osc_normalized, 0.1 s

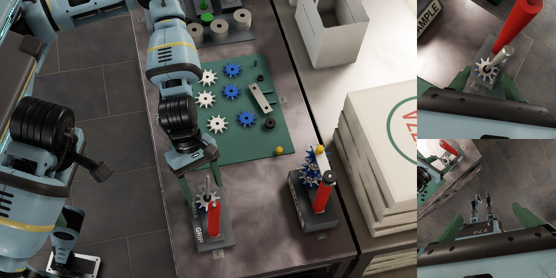R 336 -145 403, 0 0 -100, 0 -100 0, 110. L 522 67 66, 36 -40 -84, -74 -67 0, 68. Base. Camera 658 -548 1334, -10 51 -86, 98 21 0

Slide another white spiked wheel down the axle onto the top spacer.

[0.000, 0.000, 0.000, 0.000, 0.000, 0.000, -1.00, -0.061, 0.113, 0.008, 0.000, -0.001, 0.026, -0.24, 0.000, 0.000, 0.000]
